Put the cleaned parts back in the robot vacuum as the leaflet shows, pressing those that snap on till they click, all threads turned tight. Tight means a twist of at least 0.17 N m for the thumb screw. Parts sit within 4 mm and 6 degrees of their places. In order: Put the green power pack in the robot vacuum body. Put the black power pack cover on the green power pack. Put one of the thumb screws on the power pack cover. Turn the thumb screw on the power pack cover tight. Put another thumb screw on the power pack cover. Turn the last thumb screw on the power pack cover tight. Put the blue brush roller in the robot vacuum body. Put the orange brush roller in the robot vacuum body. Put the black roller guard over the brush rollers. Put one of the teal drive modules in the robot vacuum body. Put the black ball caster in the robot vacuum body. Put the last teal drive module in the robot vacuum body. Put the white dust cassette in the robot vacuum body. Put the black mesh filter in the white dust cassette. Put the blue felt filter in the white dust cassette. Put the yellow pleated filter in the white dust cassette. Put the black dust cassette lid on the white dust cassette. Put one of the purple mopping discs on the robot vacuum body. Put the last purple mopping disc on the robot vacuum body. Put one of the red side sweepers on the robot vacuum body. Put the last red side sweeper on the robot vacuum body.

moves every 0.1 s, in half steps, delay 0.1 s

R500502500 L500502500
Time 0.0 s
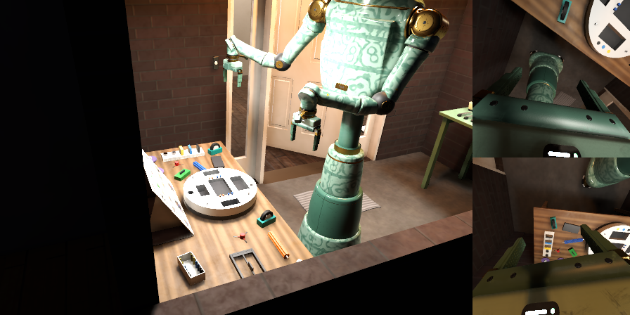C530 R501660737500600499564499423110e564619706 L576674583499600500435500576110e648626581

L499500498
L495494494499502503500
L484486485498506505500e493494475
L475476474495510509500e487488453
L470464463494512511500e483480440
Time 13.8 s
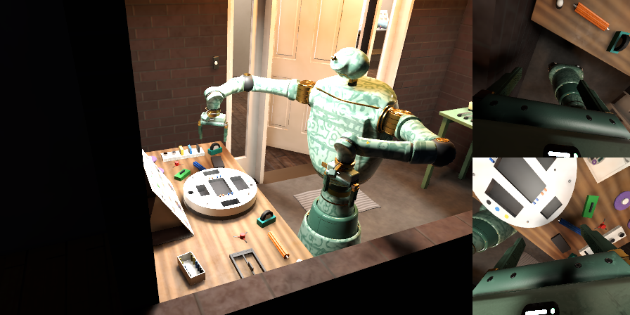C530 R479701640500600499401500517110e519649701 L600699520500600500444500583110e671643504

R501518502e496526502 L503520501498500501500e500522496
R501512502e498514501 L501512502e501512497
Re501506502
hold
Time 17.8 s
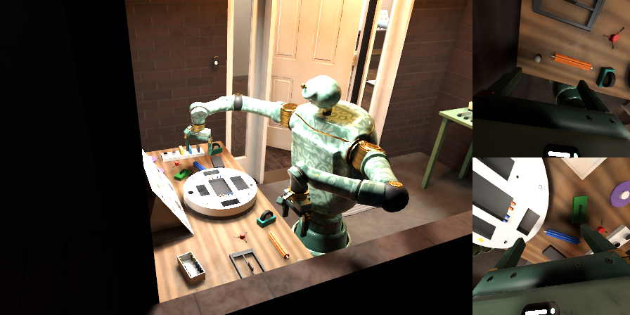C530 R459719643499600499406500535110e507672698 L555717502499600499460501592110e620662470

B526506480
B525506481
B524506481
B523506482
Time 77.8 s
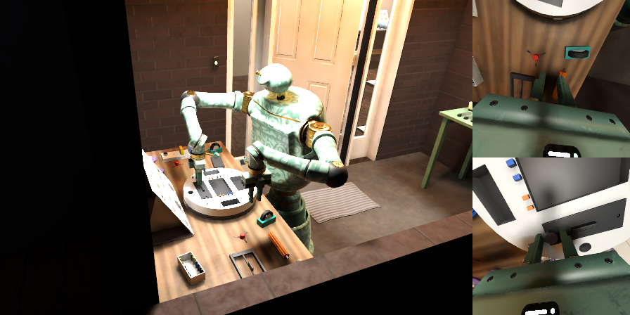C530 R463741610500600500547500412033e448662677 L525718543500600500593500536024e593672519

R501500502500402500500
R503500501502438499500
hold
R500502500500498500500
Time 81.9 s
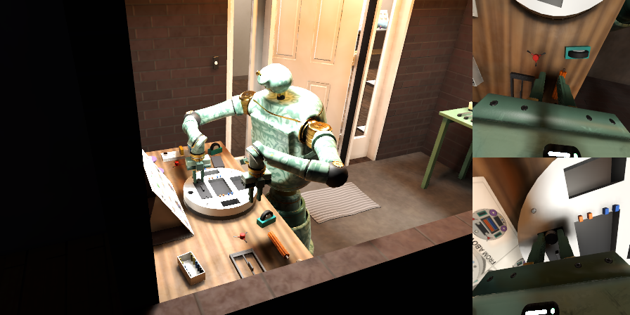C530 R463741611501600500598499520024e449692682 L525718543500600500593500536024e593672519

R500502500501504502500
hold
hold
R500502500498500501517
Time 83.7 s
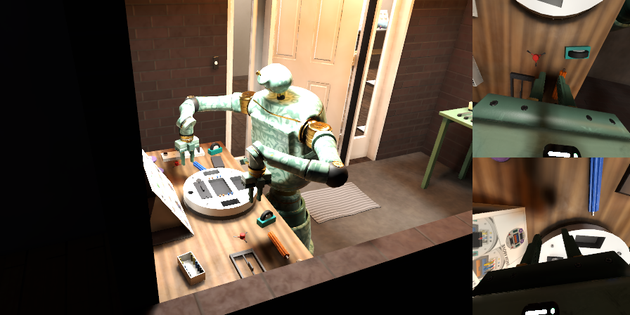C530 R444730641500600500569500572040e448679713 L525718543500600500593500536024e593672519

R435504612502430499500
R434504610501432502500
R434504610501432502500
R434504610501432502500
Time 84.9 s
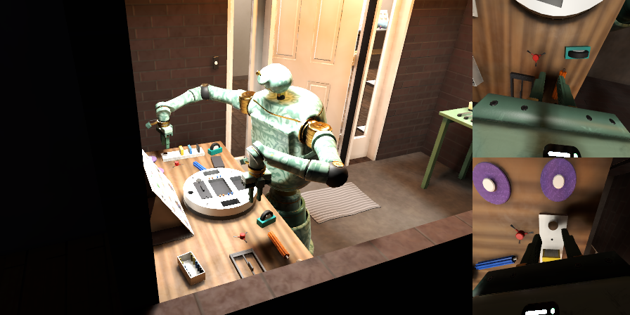C530 R408744700501600500433501574040e463675744 L525718543500600500593500536024e593672519

R498538501501482502500
R502520499
R502508499
hold
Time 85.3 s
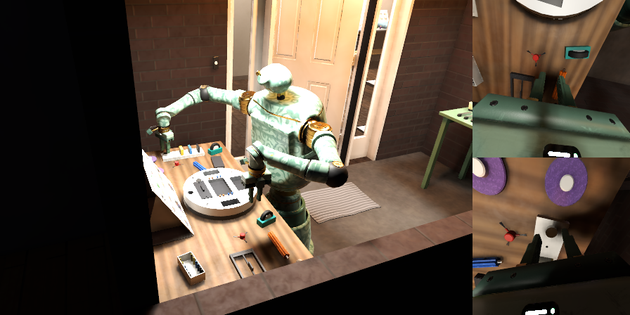C530 R408749700500600500427500569040e463676744 L525718543500600500593500536024e593672519

hold
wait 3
R501514502
R501524502
R500528500
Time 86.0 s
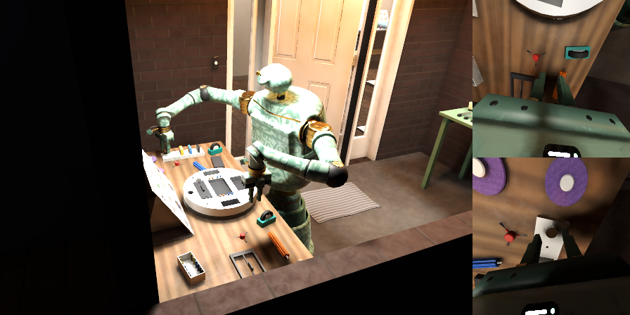C530 R408751700500600500428500569040e462677743 L525718543500600500593500536024e593672519

R500524500
R500514500
hold
R500502500
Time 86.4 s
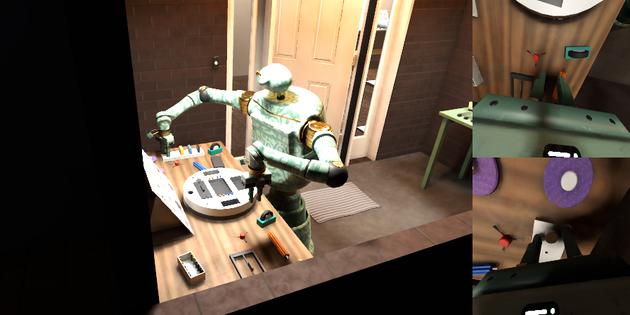C530 R408755700500600500428500569040e462678742 L525718543500600500593500536024e593672519

hold
R500502500500500500492
hold
R503500501500500500492
hold
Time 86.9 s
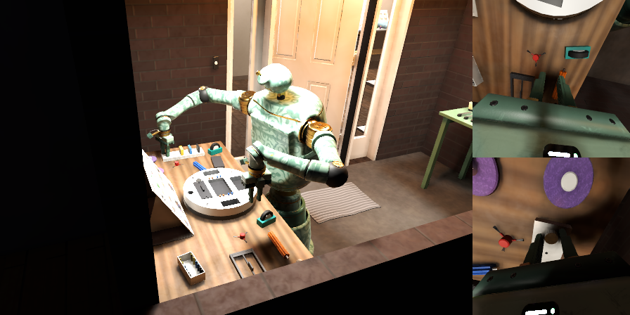C530 R407755700500600500428500569025e462678742 L525718543500600500593500536024e593672519

R500502500500500500492
R500502500
hold
hold
R500486500500500500492
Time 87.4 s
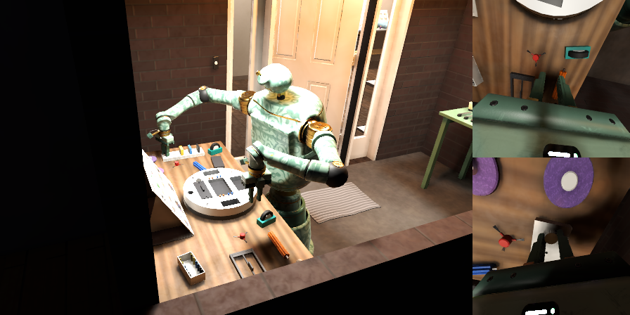C530 R408755700500600500428500569024e462678742 L525718543500600500593500536024e593672519

R500470500
R501454502500496500500
R502442499500486500500
R504426494500468500500
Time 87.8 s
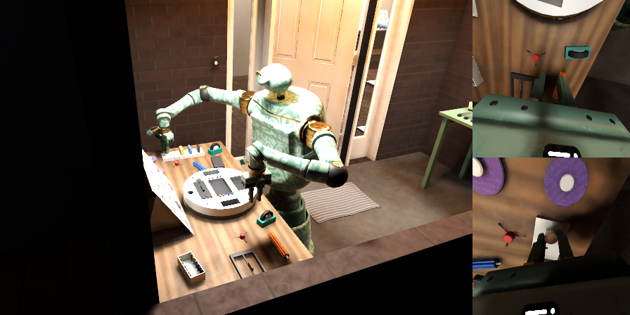C530 R407747700500600500426500567024e463675744 L525718543500600500593500536024e593672519

R510416484500448500500
R527424454502438499500
R542438425501434497500
R552464403501432497500
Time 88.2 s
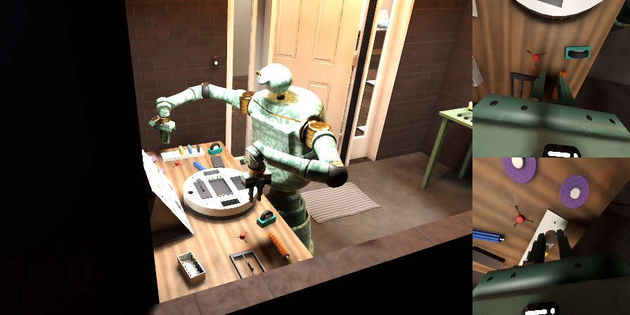C530 R411731693499600500406499534024e463672744 L525718543500600500593500536024e593672519

R557486391499430498500e471490463
R561498390500432500500
R563500389500432500500
R561502390499432498500
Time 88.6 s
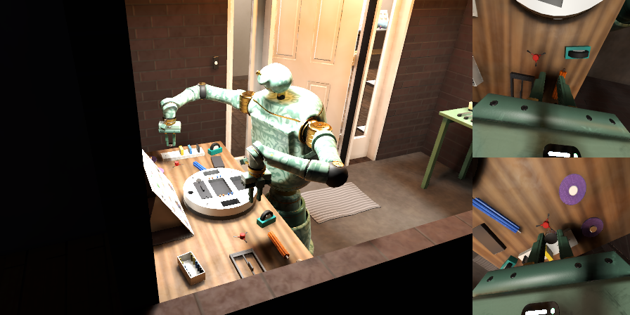C530 R424727671499600501401500484024e456671734 L525718543500600500593500536024e593672519

R561502390499432498500
R561502390499434498500
R561502390498432501500
R559500391498432501500
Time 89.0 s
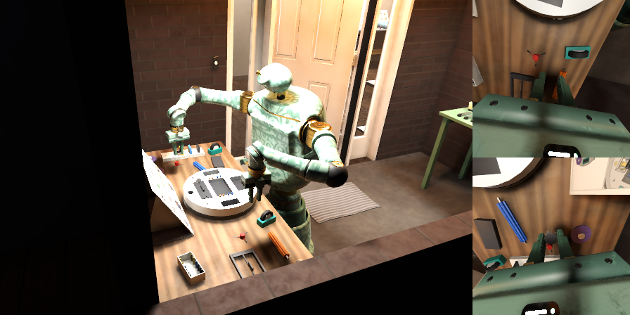C530 R437727648500600501421501438024e448671716 L525718543500600500593500536024e593672519

R559500391499432498500
R560500392499434498500
R562502392498434501500
R561500390498432501500
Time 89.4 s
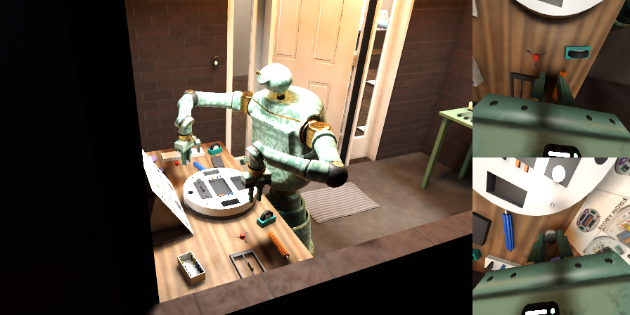C530 R450727624500600501461501408024e445669693 L525718543500600500593500536024e593672519

R559500391498434501500
R560500392498434501500
R559502395498432501500
R556506399500432500500
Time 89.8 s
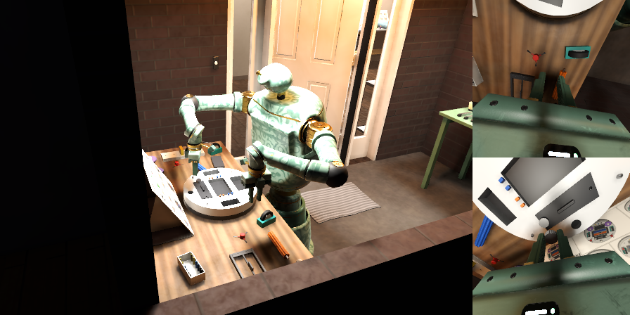C530 R463727601500600501511501401024e450667669 L525718543500600500593500536024e593672519

R550512408499434498500
R538524429497440499500
R526534452498452501500
R513536476498470501500
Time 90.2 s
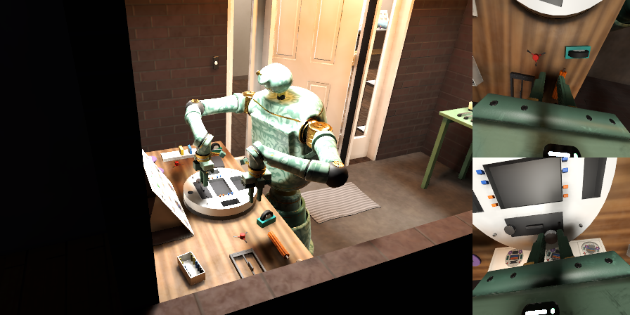C530 R473730584500600501555500416024e458668653 L525718543500600500593500536024e593672519

R503530492
R498520501
hold
R501502502500500500500
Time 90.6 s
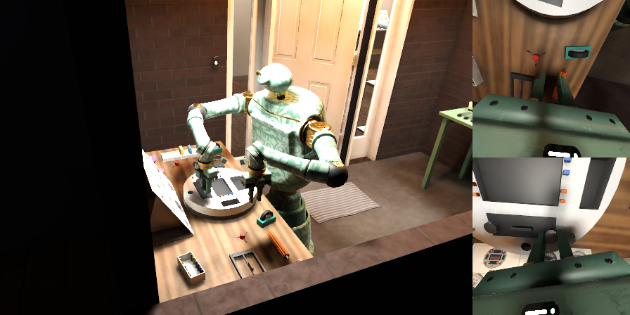C530 R474736582500600500562500422024e458670652 L525718543500600500593500536024e593672519

hold
hold
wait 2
R501510502
R501520502502500499500
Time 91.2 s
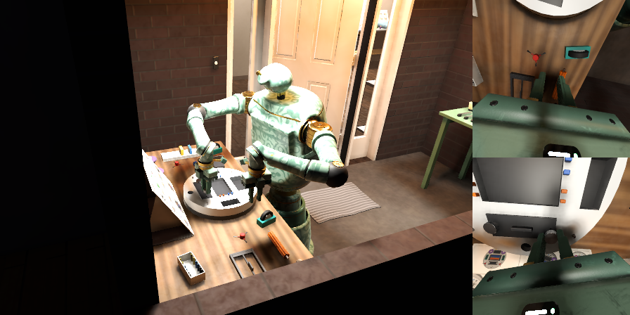C530 R474736582500600500562500422024e458670652 L525718543500600500593500536024e593672519

R501520502
R502516499
R502516499
R501514502
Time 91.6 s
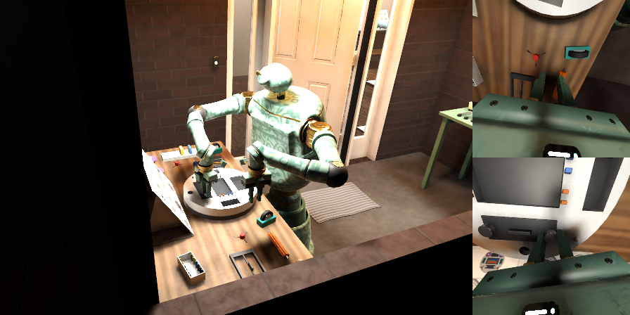C530 R474740582501600501562500422024e459673651 L525718543500600500593500536024e593672519

R501510502
hold
hold
R501504502500546500500
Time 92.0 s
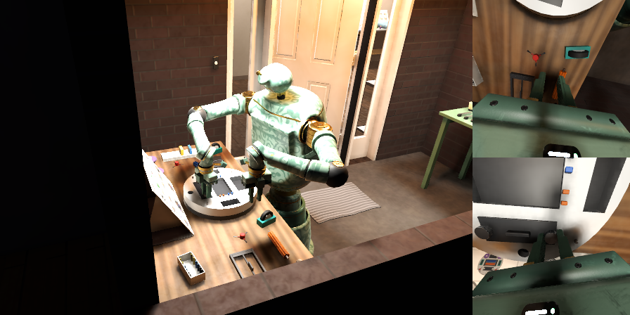C530 R474741582501600501562500422024e459673651 L525718543500600500593500536024e593672519

R501504502500592500500
R501504502500610500500e497524504
R501504502500610500500
R501504502500612500500
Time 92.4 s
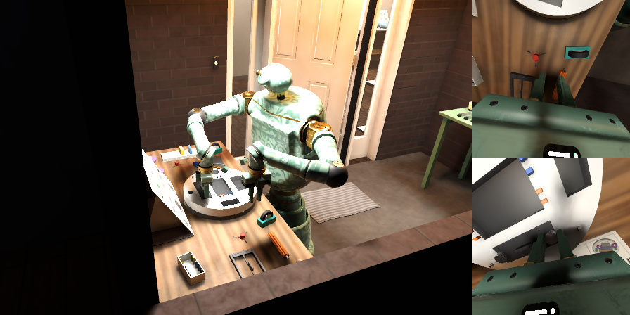C530 R474741582500600501494501400024e458677652 L525719543500600500593500536024e593672519

R501504502500612500500
R501504502500612500500
R500504500500612500500e503526501
R500504500500612500500
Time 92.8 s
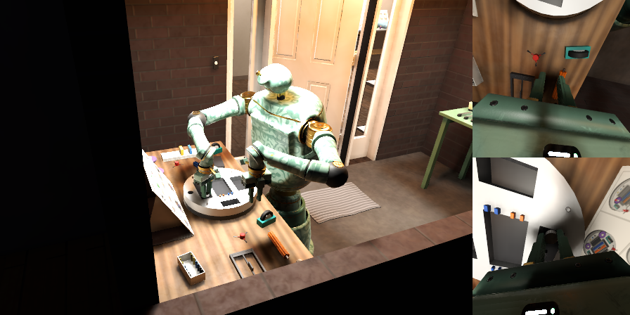C530 R474741582500600501422501437024e458681652 L525718543500600500593500536024e593672519

R500504500500612500500
R500504500500612500500
R498504501500612500500e505530502
R498504501500612500500
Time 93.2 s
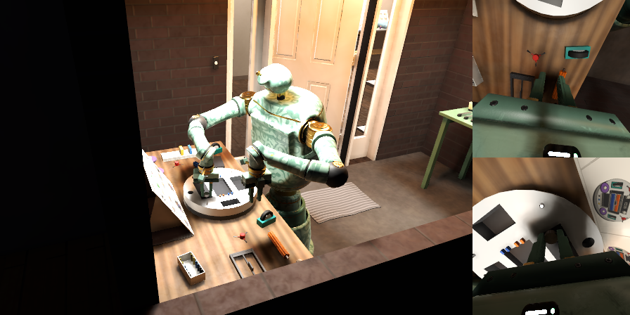C530 R474741582501600501401500514024e459687652 L525718543500600500593500536024e593672519

R498504501500612500500e504516500
R498504501500612500500e502502499
R498504501500612500500
R498504501500612500500e500500500
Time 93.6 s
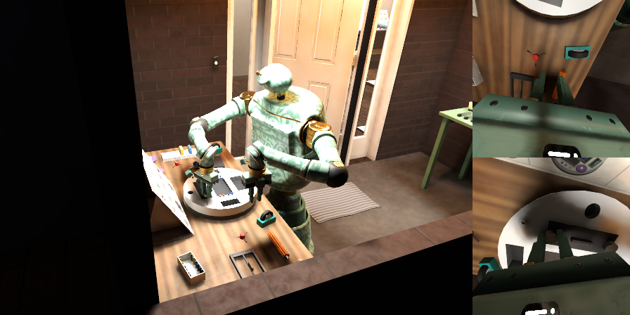C530 R474741582501600501443500582024e460689653 L525718543500600500593500536024e593672519

R498502501500612500500e497494499
R498504501501612502500
R498502501501612502500e500500500
R498502501500612500500e498494501
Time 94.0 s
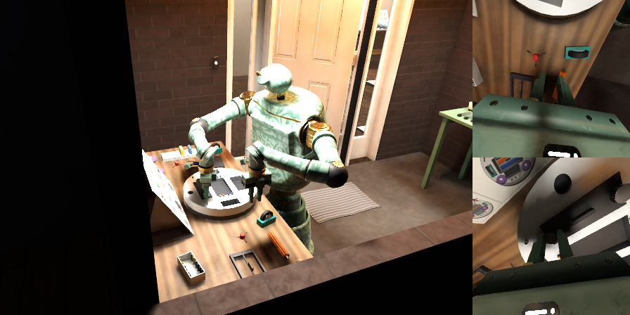C530 R474741582500600501521499598024e460689652 L525718543500600500593500536024e593672519

R499502503500612500500
R499502503500610500500e500500500
R499502503500610500500e497492499
R499502503500612500500
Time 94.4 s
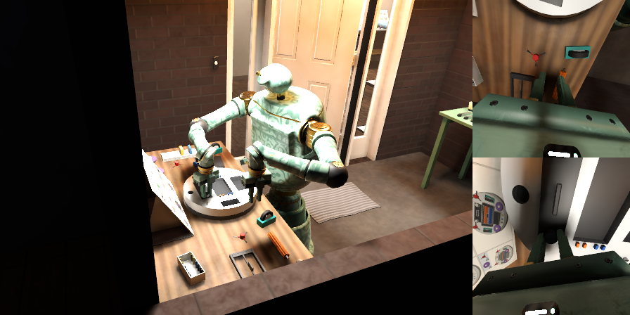C530 R474741582501600500586499551024e460689652 L525718543500600500593500536024e593672519

R499502503500604500500
R499502503500564500500
R499502503500524500500
hold
